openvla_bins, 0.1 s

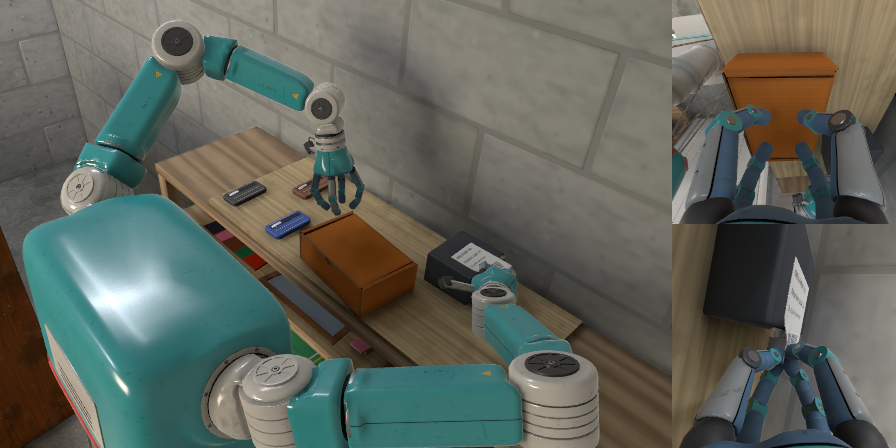R 310 104 1143, 27 -19 95, 78 -53 -33, 0, tips 0 -6 123, 9 0 123, 0 6 122, -7 0 124. L 7 -41 1217, 13 89 44, 19 -46 87, 40, tips 0 27 123, 27 0 123, 0 -27 123, -26 0 123. Base. Camera 853, 3 -80 -60

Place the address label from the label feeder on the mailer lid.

128 124 126 128 128 128 0 128 128 128 128 128 128 128 128 128 128 128 128 128 128 128 128 128 128 82 128 128 128 128 128 128 128 128 128 128 128 128 128 128 128
